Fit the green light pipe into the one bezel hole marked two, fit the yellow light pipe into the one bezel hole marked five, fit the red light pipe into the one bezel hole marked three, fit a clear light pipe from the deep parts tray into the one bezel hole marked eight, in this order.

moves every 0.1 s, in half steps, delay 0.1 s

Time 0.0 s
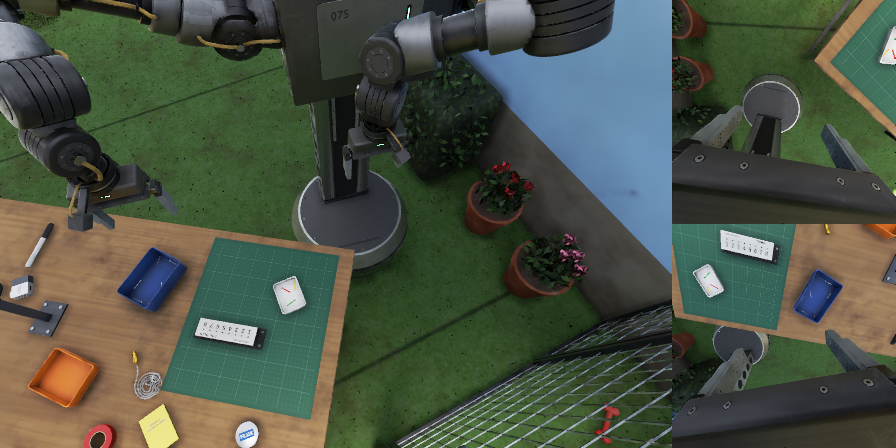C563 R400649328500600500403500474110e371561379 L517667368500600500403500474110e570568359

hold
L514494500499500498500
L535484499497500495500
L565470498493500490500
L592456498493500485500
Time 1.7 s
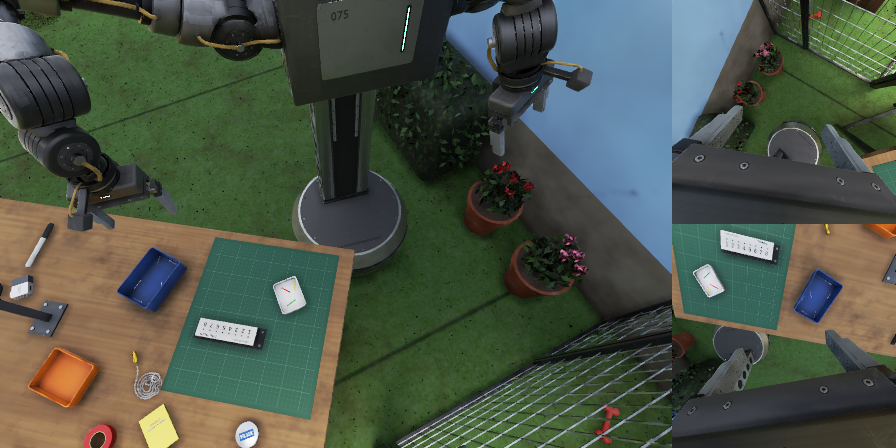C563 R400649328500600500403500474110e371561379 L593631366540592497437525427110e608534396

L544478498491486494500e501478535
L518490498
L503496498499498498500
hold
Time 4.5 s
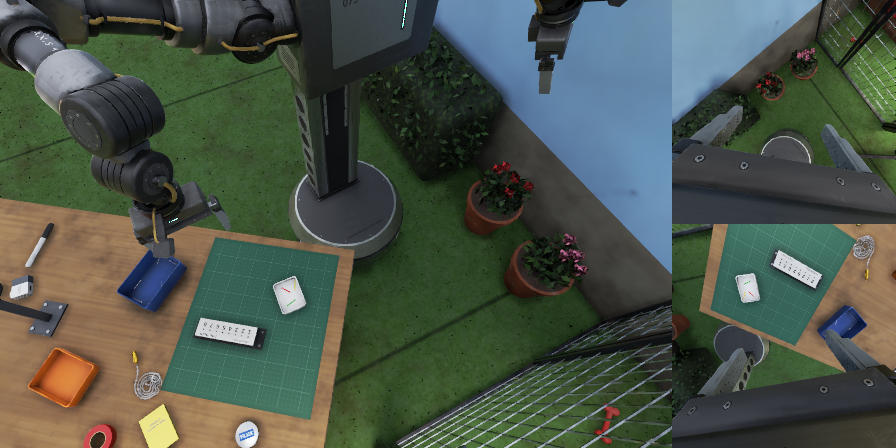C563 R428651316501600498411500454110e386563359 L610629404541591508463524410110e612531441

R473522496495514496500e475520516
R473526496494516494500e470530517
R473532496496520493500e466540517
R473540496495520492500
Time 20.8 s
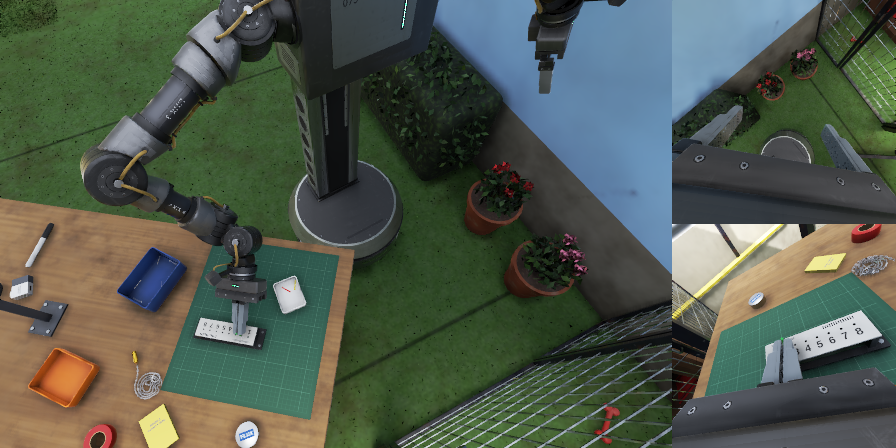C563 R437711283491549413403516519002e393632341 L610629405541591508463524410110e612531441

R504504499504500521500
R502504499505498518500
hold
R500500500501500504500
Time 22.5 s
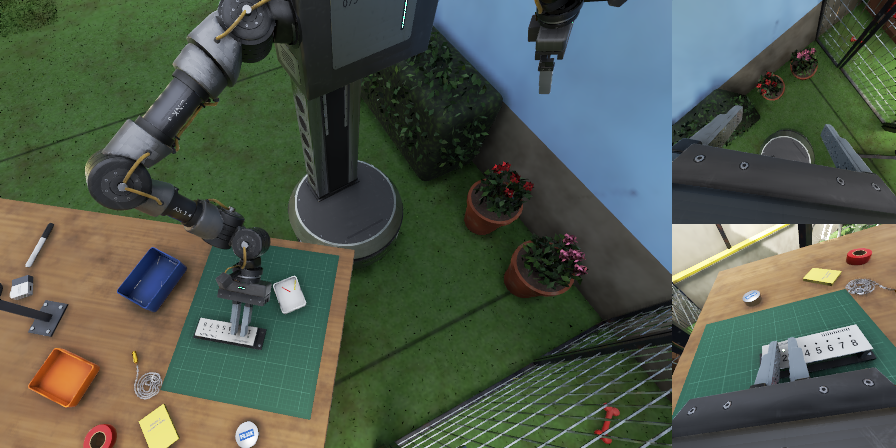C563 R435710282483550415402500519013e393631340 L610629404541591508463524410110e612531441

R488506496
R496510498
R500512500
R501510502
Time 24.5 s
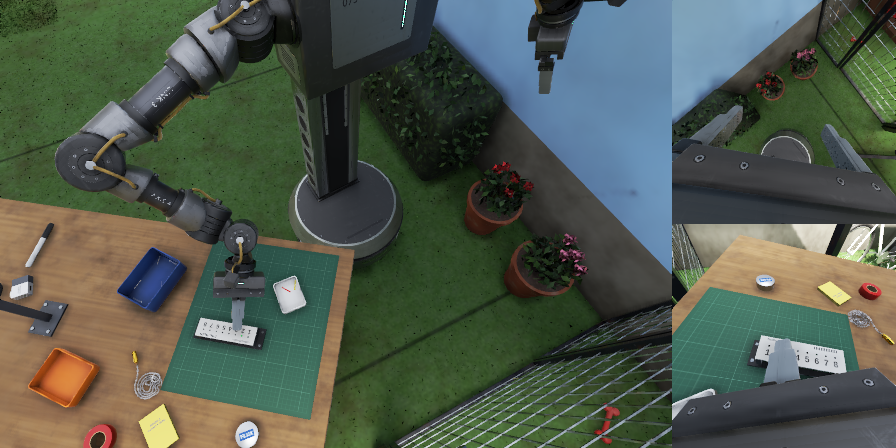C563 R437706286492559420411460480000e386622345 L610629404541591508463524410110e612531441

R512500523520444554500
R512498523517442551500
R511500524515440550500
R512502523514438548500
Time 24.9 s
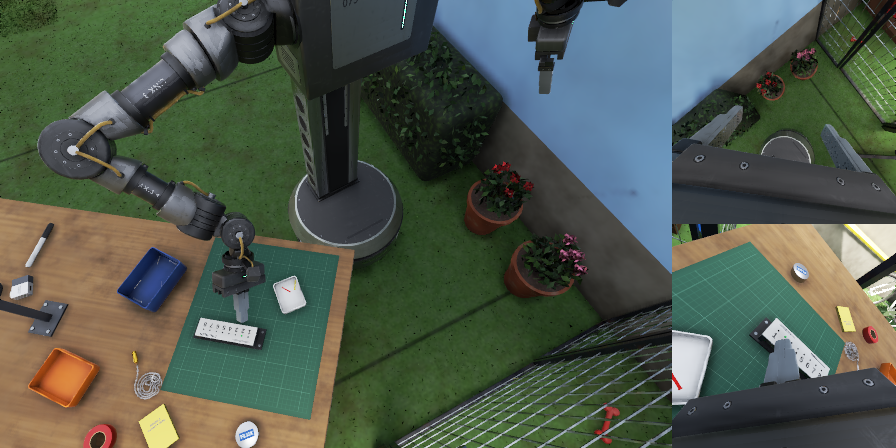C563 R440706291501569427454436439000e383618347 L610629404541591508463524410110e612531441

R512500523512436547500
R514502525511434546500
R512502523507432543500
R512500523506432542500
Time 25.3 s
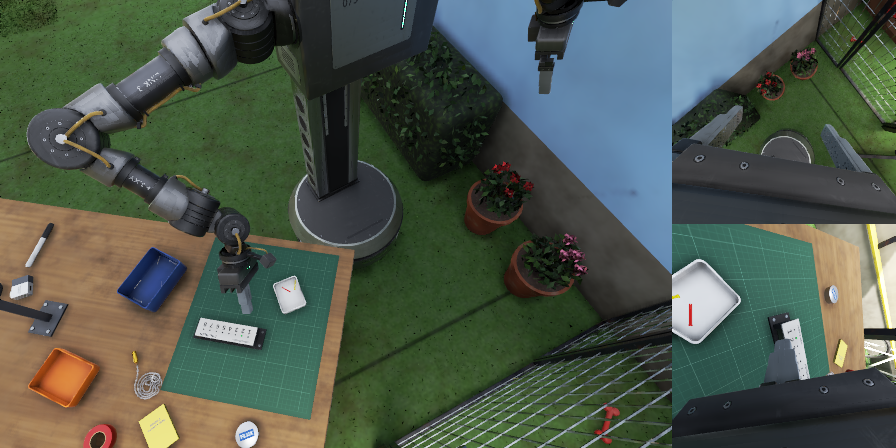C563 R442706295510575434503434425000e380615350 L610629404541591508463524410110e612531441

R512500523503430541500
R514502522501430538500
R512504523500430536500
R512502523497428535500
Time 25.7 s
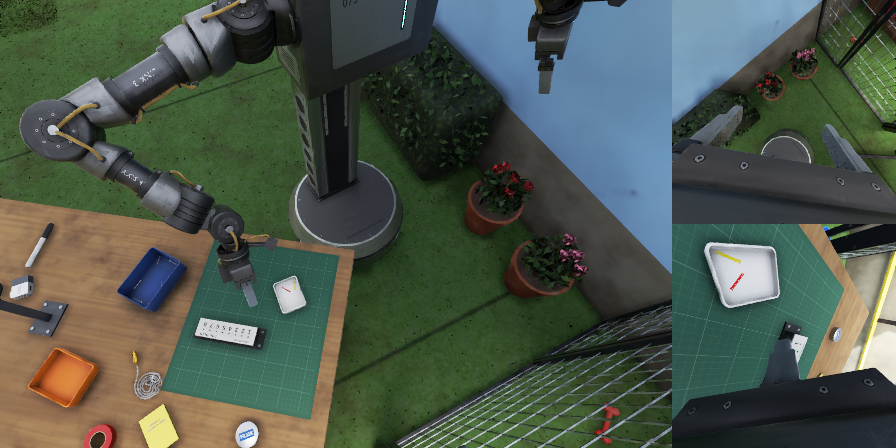C563 R445707300519580443556443440000e378614352 L610629404541591508463524410110e612531441

R512502523493426533500
R512502523491426530500
R512504523491426530500
R512504523490426528500
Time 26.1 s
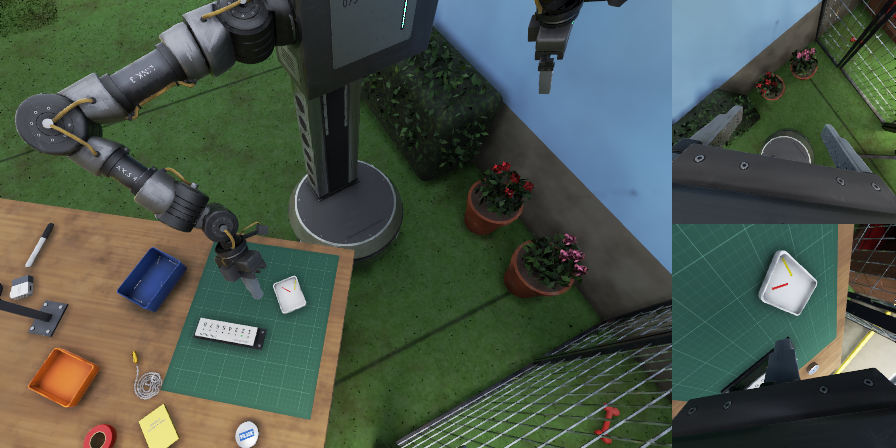C563 R447707305529582451589458483000e376613354 L610629404541591508463524410110e612531441

R511506521487426525500
R511506521484424523500
R512508523481424519500
R514510525480424518500
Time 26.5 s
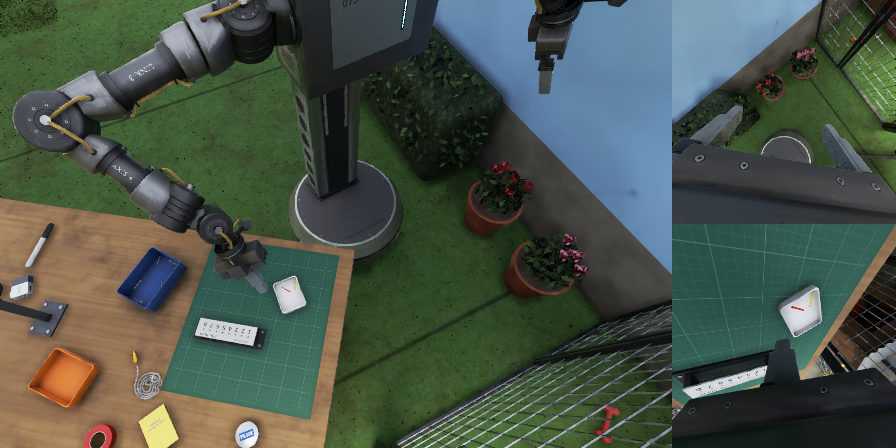C563 R450709310539583461590475537000e375613356 L610629404541591508463524410110e612531441

R512514523478424517500
R515516519477428515500
R514520517479438511500
R511520514481448508500
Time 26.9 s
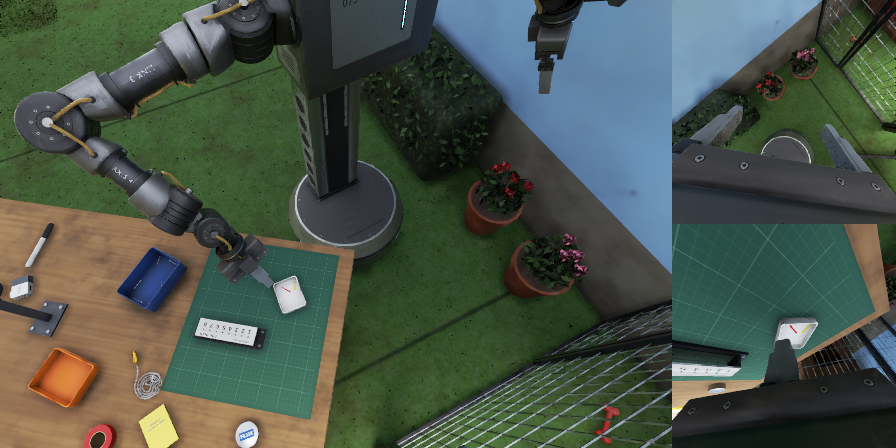C563 R453713314549582471558495582000e376614355 L610629404541591508463524410110e612531441

R509518511486464504500e509504485
R508514505492480503500
R504506499
R501504502498498501500
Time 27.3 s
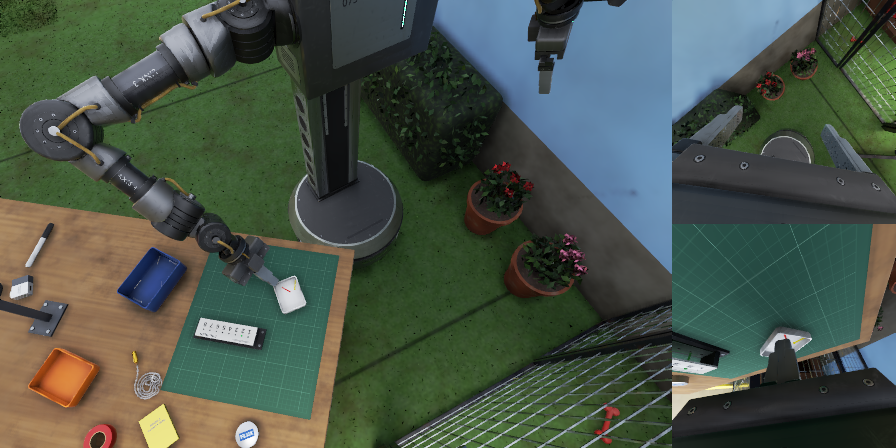C563 R454715315551582474546500589000e378614353 L610629404541591508463524410110e612531441

hold
R500500500500500500500
hold
hold
hold
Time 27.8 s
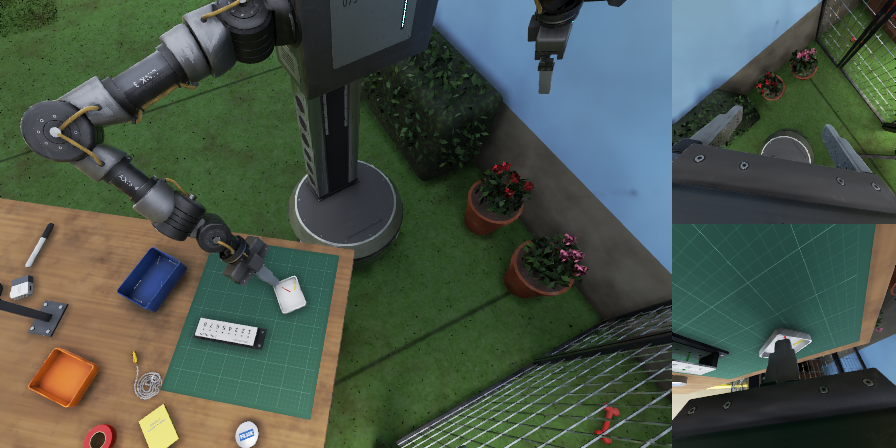C563 R454715315551582473546500589000e378614352 L610629404541591508463524410110e612531441

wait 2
R511502495
R522506490
R535510484
R538512482
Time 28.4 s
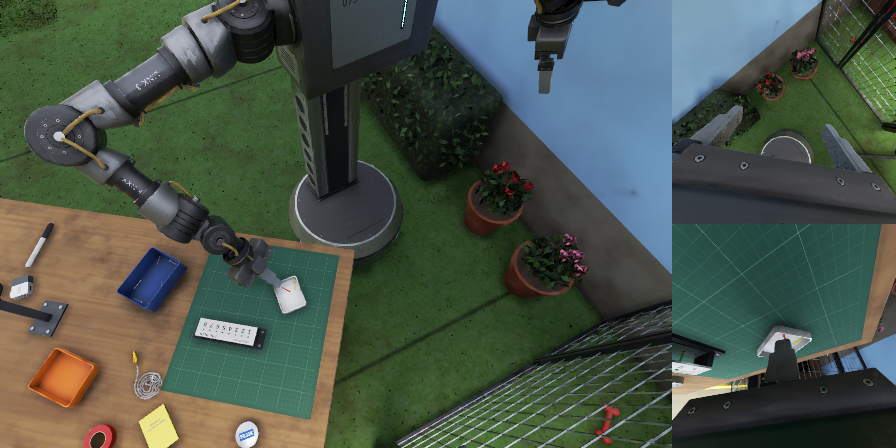C563 R460717312551582473546500589000e381616349 L610629404541591508463524410110e612531441

R533514485
R522512490500502500500
R511510495
R503508498
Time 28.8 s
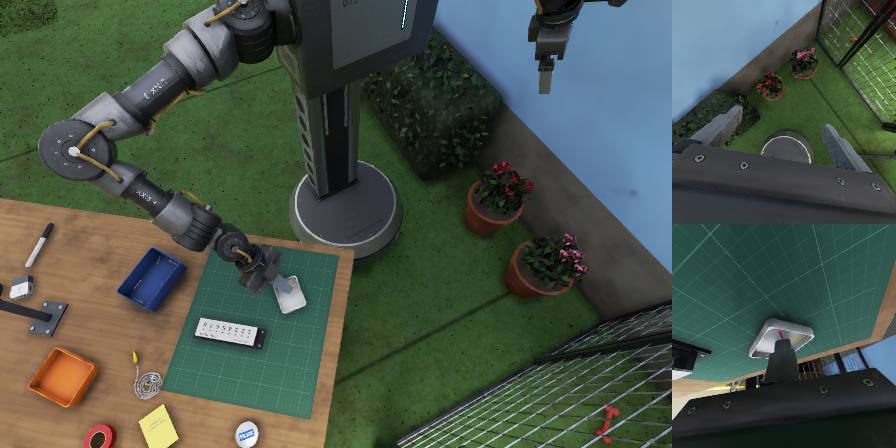C563 R464719311551582473547500588000e385618344 L610629404541591508463524410110e612531441

hold
R498504501
hold
hold
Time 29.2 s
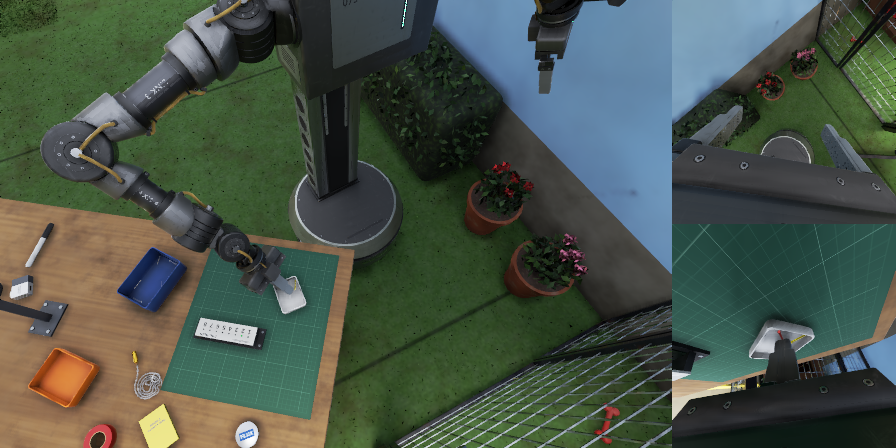C563 R464719310551581473547500588000e385618344 L610629405541591508463524410110e612531441

hold
hold
R495504496
R493504490
R490504485
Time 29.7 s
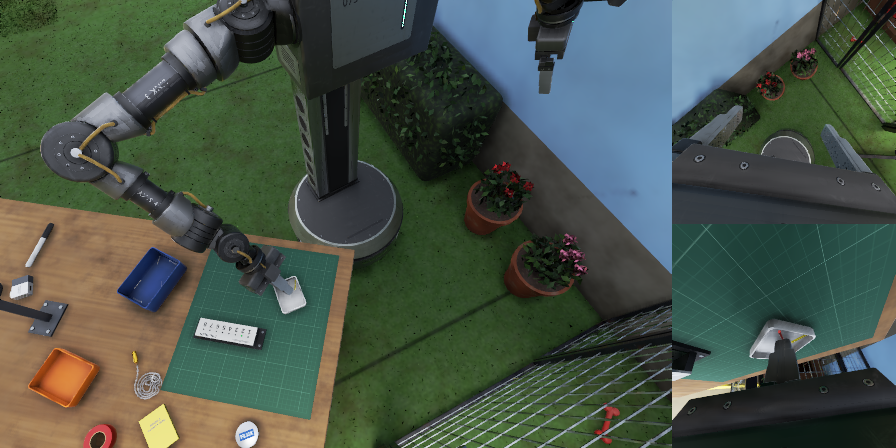C563 R463719310551581473547500588000e385618344 L610629405541591508463524410110e612531441

R490504485
R490504485
R491502487
R493502490501500502500
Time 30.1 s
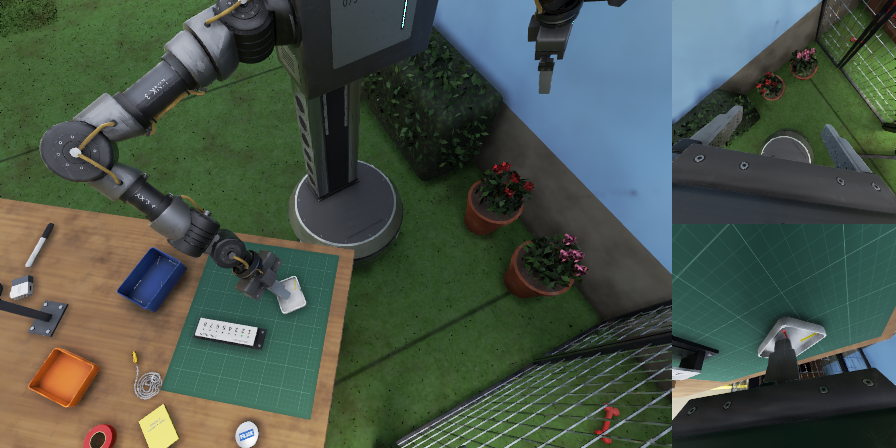C563 R461719306551582473547500588000e385618344 L610629405541591508463524410110e612531441

R495500496
R498492501
R498484501
R501480502503504501500
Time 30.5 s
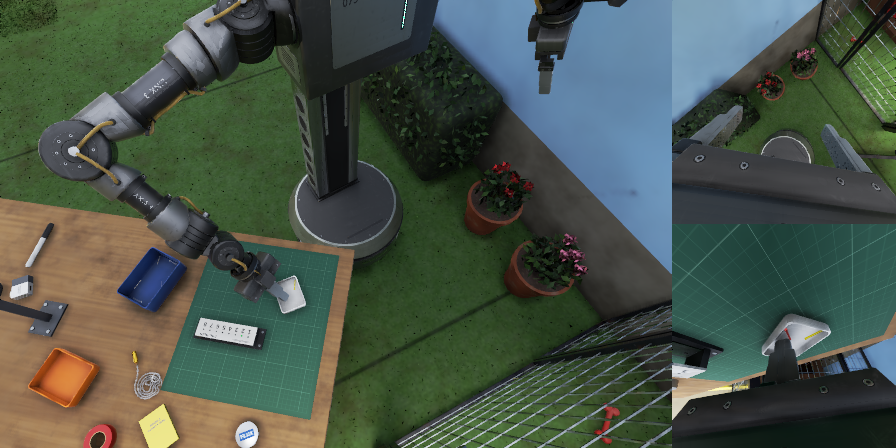C563 R461718306551582473547500588000e385617345 L610629404541591508463524410110e612531441

R502480503507508500513
R506476506516520502500
R507472510524532504500
R509474513531544504500
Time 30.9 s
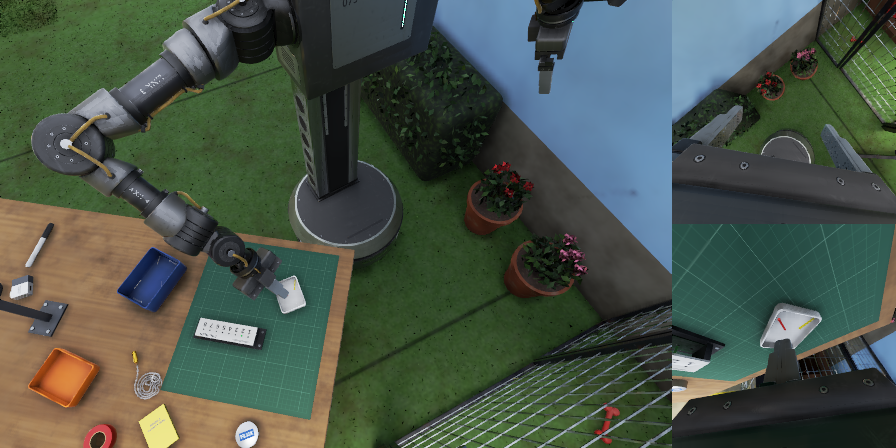C563 R462713307546585476559491581013e384615345 L610629404541591508463524410110e612531441

R511478517538554507500e523482473
R513486520539560508500
R514488517538564511500
R513494520536568512500
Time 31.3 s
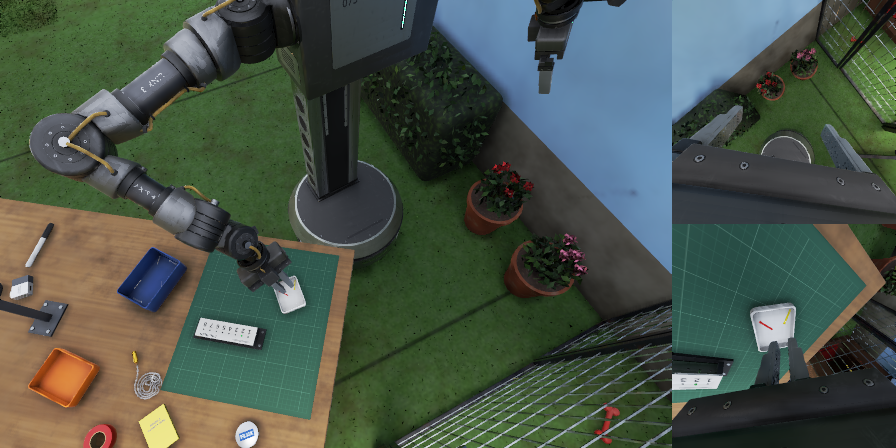C563 R464709311533593483586478545013e390613339 L610629404541591508463524410110e612531441

R512496518532568513500
R513496520529568515500
R511498521527570516500
R513500520524570518500
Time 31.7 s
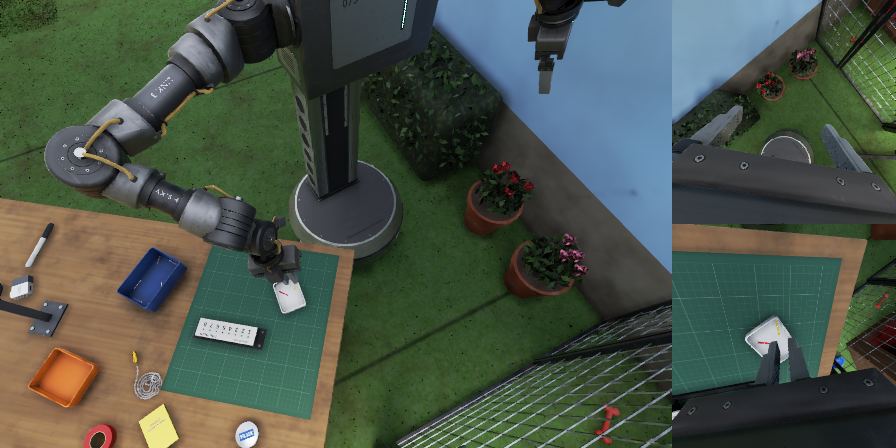C563 R466709315517598491598482494013e401612331 L610629404541591508463524410110e612531441

R513502520520568520500e573492458
R511506517516560518500
R509508513511548514500
R507512510507532510500
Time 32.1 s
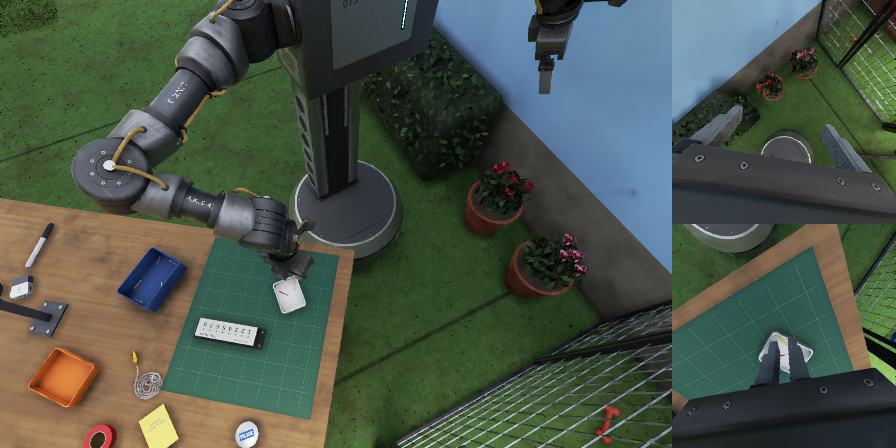C563 R469710319502600499586498449013e413611324 L610629404541591508463524410110e612531441

R502512506504518507500
R499508503502508503500
hold
hold
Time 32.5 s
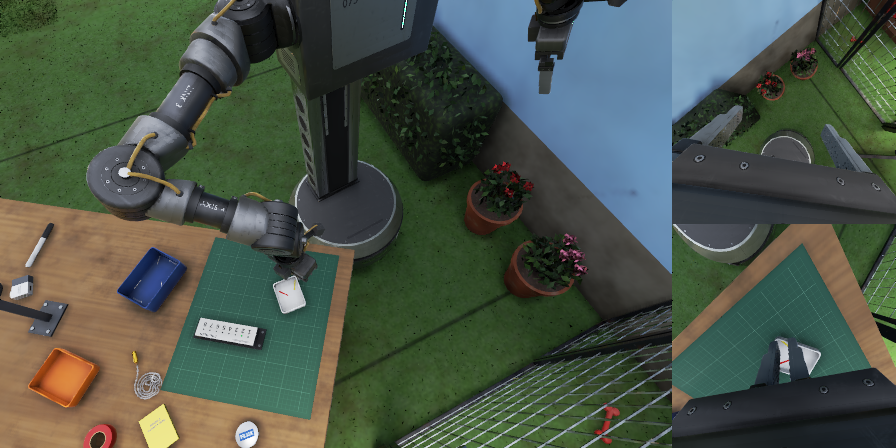C563 R469711319500600500583500445013e416612323 L610629404541591508463524410110e612531441

hold
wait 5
R495506489
R490514478500502500500
R484520468
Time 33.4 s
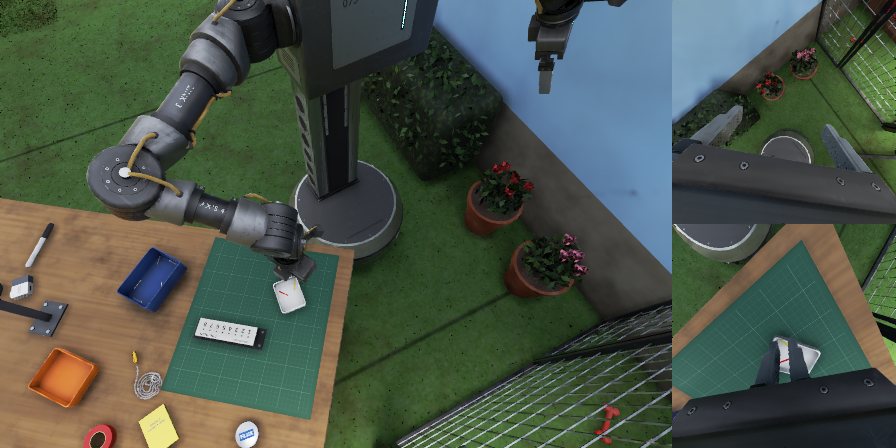C563 R468713317500600500583500444013e416613323 L610629405541591508463524410110e612531441

R482522464
R484524472
R491526482
R496526491
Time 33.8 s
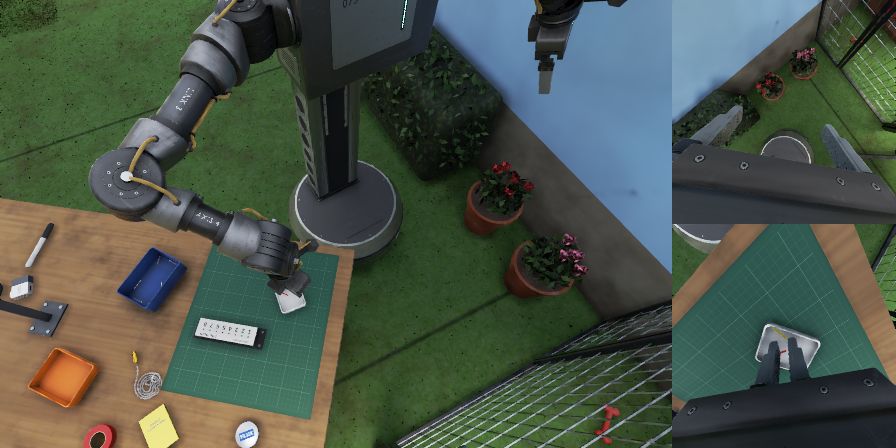C563 R465718311500600500583500444013e415615323 L610629404541591508463524410110e612531441

R498524497
R500516500
R501510502
R500506500
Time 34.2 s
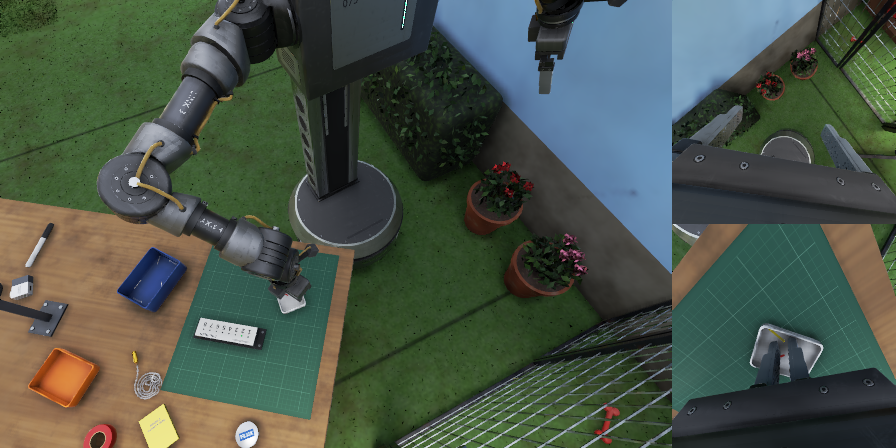C563 R465721311500600500583500444013e416617323 L610629404541591508463524410110e612531441

hold
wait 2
R500504500500500500487
hold
hold
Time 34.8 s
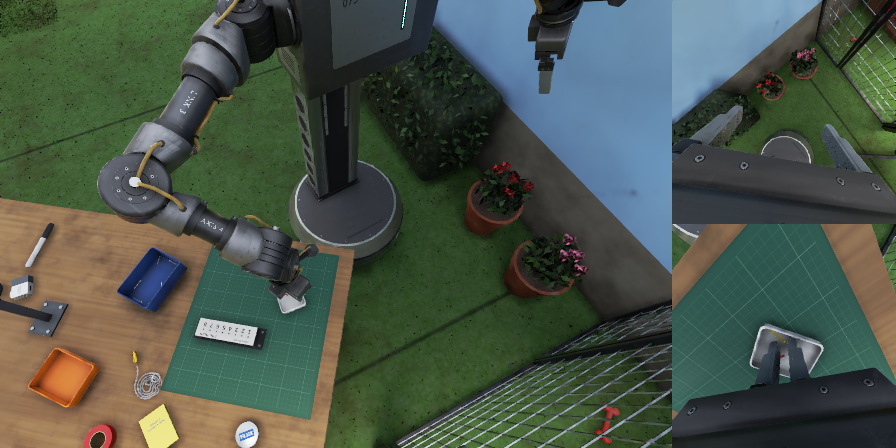C563 R465721311500600500583500444004e416617323 L610629405541591508463524410110e612531441

R500504500
hold
hold
R500498500
R500494500500496500507
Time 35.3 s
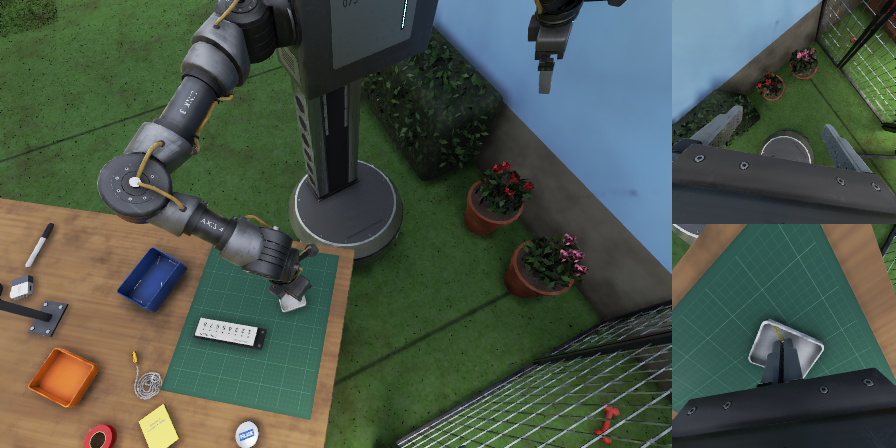C563 R465721311500600500583500444003e416617323 L610629405541591508463524410110e612531441

R501490494500480500500
R503490491500462500500e507484496
R504494488500446500500
R506496484500438500500
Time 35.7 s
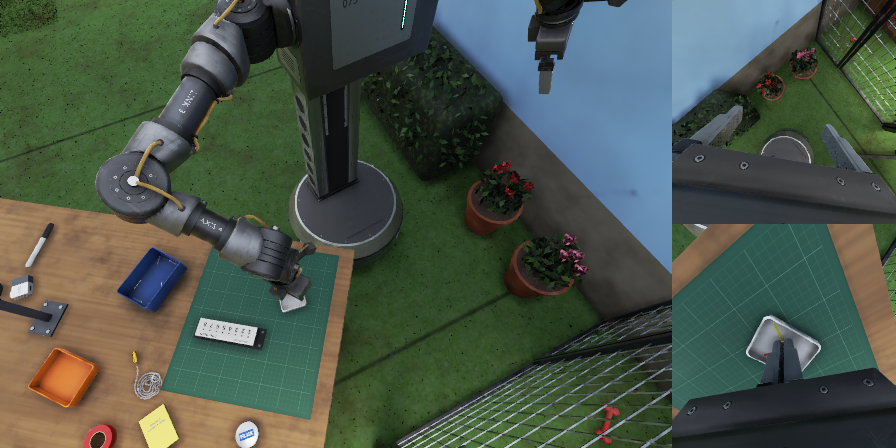C563 R465720309500600500592500461003e417615323 L610629404541591508463524410110e612531441

R506500484500436500507
R506498484500436500500
R506498484500436500500
R505498485500436500500
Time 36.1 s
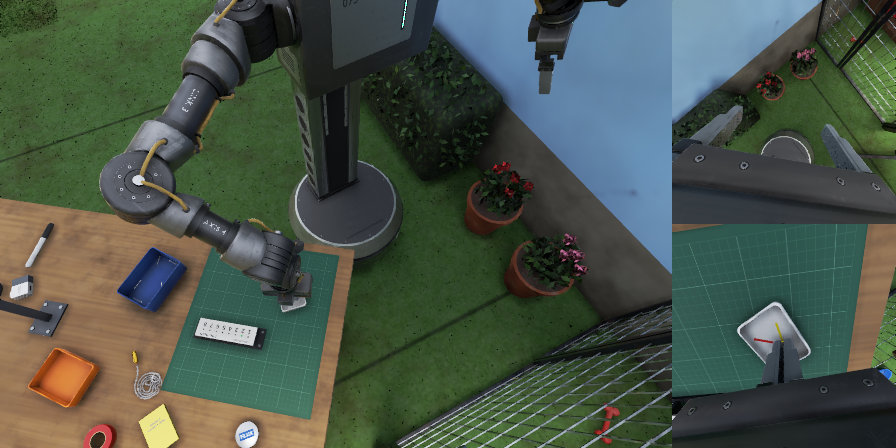C563 R466720306500600500600500506003e420614321 L610629404541591508463524410110e612531441

R504502488499446498500e511490495
R504506488499458498500
R503508493500474500500
R501510497
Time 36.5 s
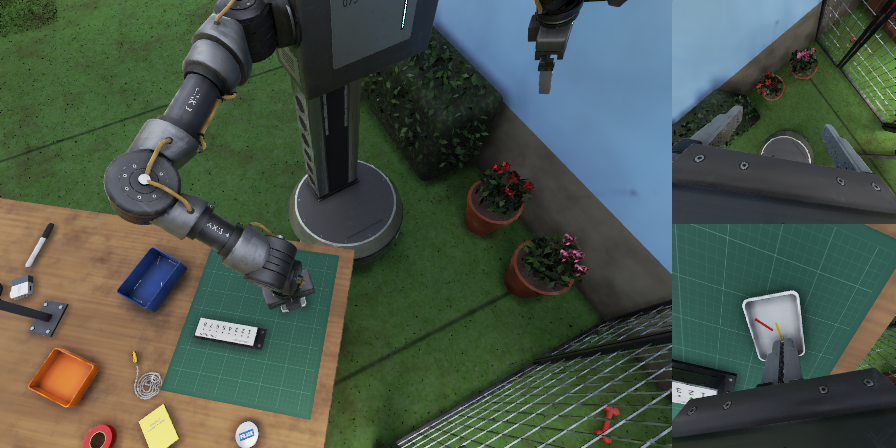C563 R467720303500600500591500541003e422613321 L610629404541591508463524410110e612531441

hold
R500502500500500500510
hold
hold
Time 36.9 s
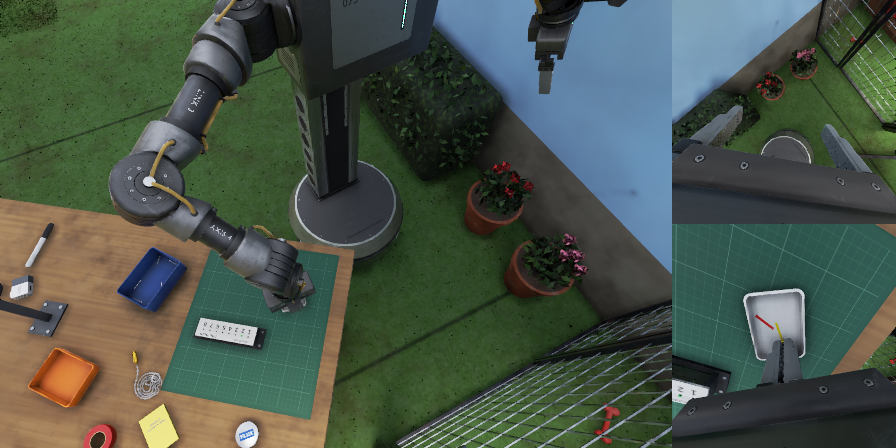C563 R467721303500600500590500543003e423613320 L610629404541591508463524410110e612531441

hold
hold
hold
R499486503500504500500
R499472503501512502500
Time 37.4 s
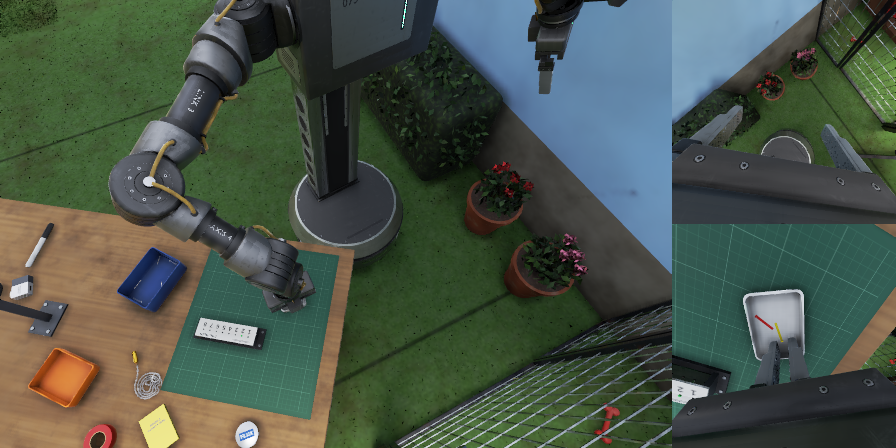C563 R467721303500600500590500543013e422613321 L610629404541591508463524410110e612531441

R498454504504526502500
R495442508508540505500
R494436509510556508500
R493442512509566511500
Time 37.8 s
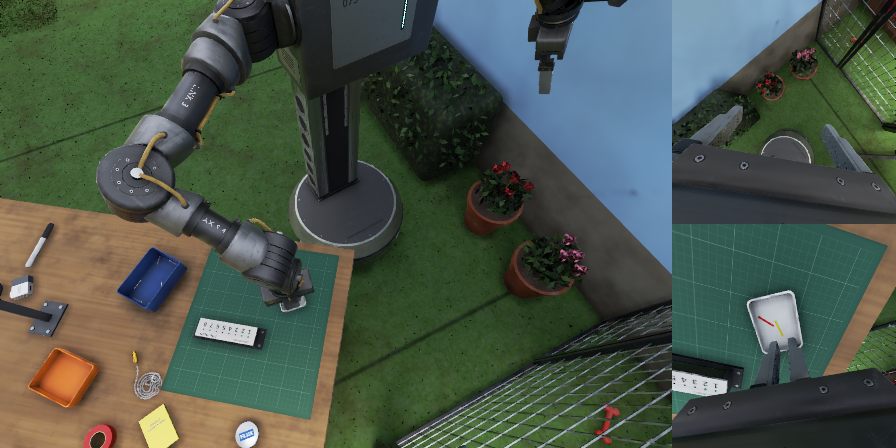C563 R467711304498600504598501522013e420608321 L610629404541591508463524410110e612531441

R493456512510572512500
R493468512511574514500e514486496 Le500500500
R493478512511574517500e517488494
R493482512508574519500e523484492
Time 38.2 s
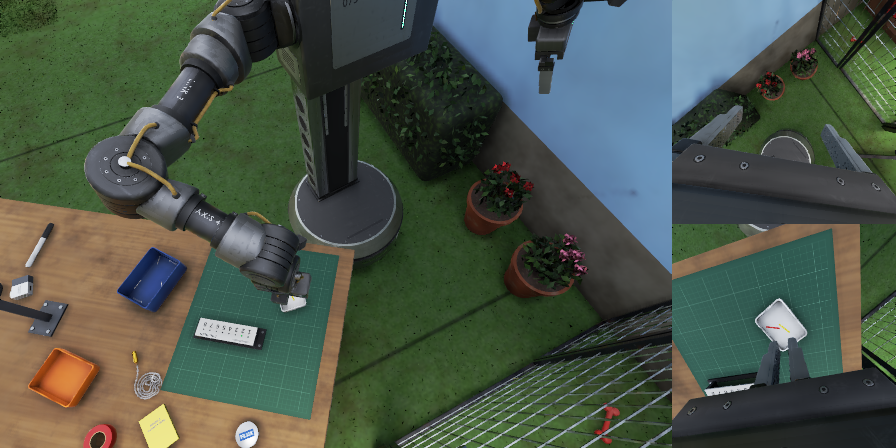C563 R465702307493599515593512465013e422605320 L610629404541591508463524410110e612531441

R493484512507574522500e522486493 Le502502499
R493486512507572522500e524482494
R493488512506566520500e521484496
R497484509505554518500
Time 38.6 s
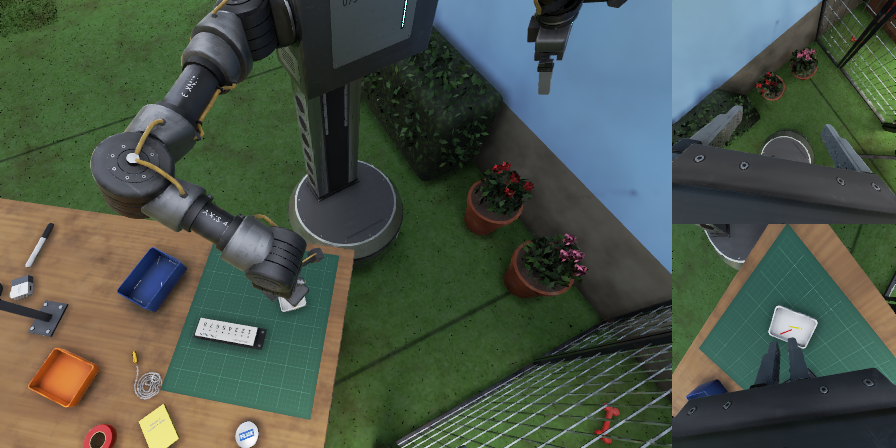C563 R464699309489597523565525428013e426601319 L610629404541591508463525410110e612531441

R495492508503540515500
R498494504502526511500
R499496503501512504500
hold
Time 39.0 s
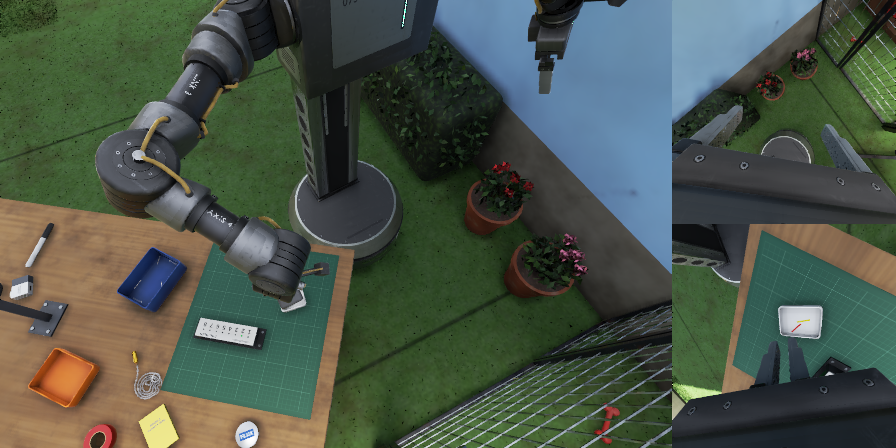C563 R463697311487595528541531414013e428601319 L610629404541591508463524410110e612531440

R500500500500500500500
R500500500
hold
B505500500
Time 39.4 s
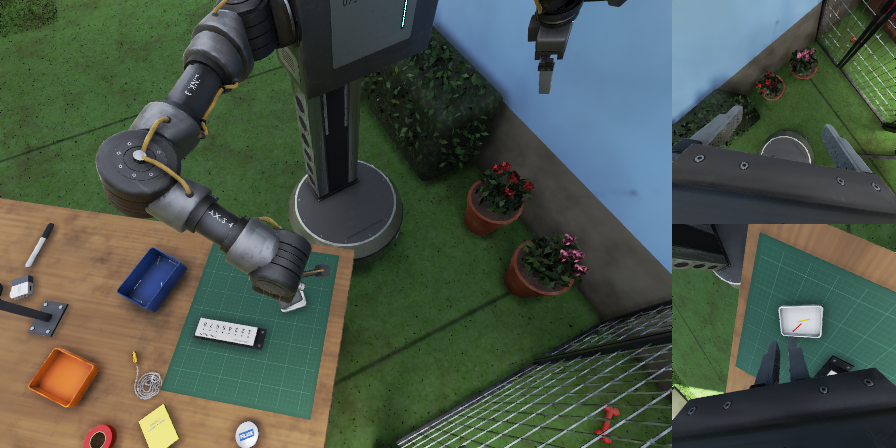C563 R463697311487595528541531414013e428601319 L610629404541591508463524410110e612531440

B517500500
B531500500
B540500500
B539500500
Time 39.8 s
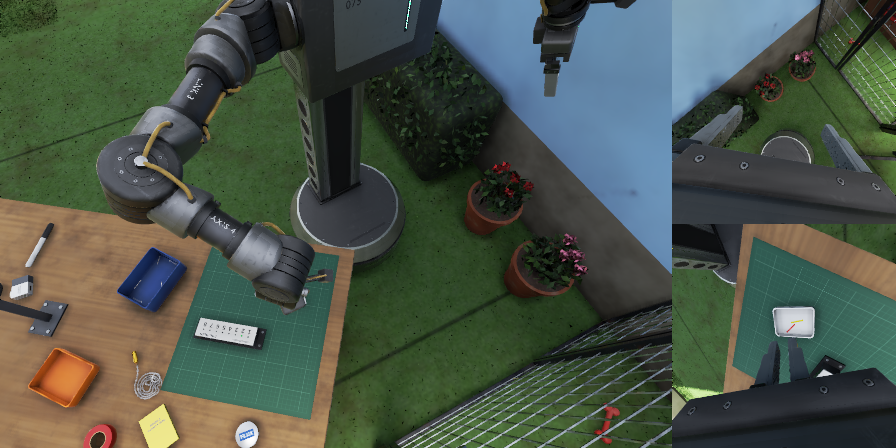C563 R469697301487595528541531414013e433601309 L615629395541591507463524410110e618531430

B527500500
hold
hold
hold
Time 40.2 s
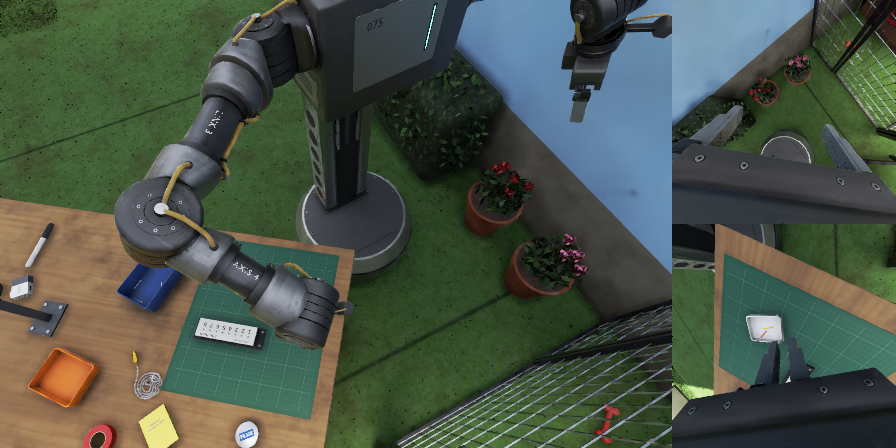C563 R474698293486595529541532415013e436601303 L621630386541591509463525410110e621531425

hold
hold
hold
hold
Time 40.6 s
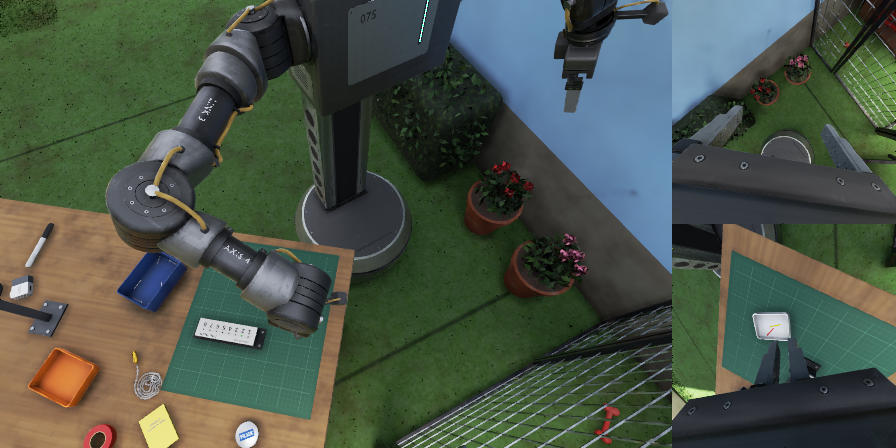C563 R472697295487595528541531414013e437601303 L619629389541591508463524410110e621531425

hold
hold
hold
R502502499501508504500e503494498
